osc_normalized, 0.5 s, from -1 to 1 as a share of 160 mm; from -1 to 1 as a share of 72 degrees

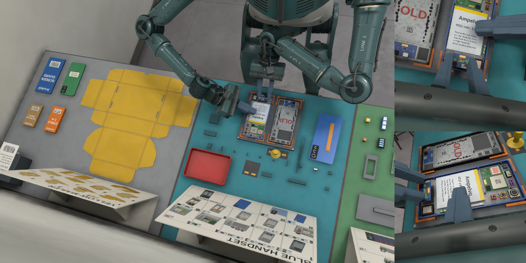R 367 -61 31, 4 83 -55, 100 -5 1, 0. L 301 -29 40, 57 -3 -82, -4 -100 0, 24. Base. Camera 831 98 1178, -28 -27 -92, -24 95 -20

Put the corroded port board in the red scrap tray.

[-0.023, -0.079, 0.094, -0.011, -0.003, -0.001, 0.99, 0.062, 0.037, 0.088, 0.000, 0.000, 0.000, 0.64, 0.000, 0.000, 0.000]
